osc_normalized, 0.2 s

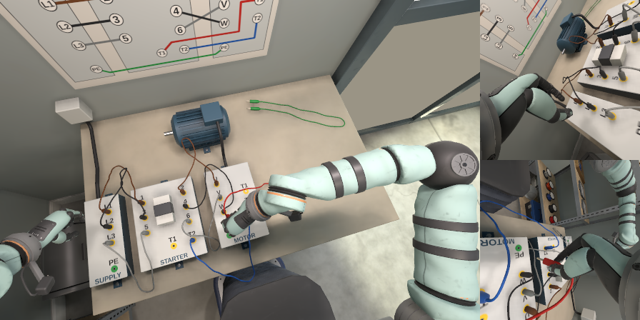R 382 61 175, 33 20 -92, -52 86 0, 0, tips 14 30 104, 13 49 106, 6 38 52. L 460 419 178, 1 0 -100, -88 48 0, 10, tips 13 -23 104, 13 -55 106, 6 -37 62. Base. Camera 331 86 781, 30 -14 -94, -27 -96 6

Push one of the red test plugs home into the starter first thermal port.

[-0.047, 0.306, -0.008, 0.097, -0.155, 0.106, 1.00, 0.000, 0.000, 0.000, 0.000, 0.000, 0.000, 0.000, 0.000, 0.000, 0.000, 0.000, 0.000, 0.000, 0.000, 0.000, 0.75, 0.000, 0.000, 0.000, 0.000, 0.000, 0.000, 0.000, 0.000, 0.000, 0.000, 0.000, 0.000]
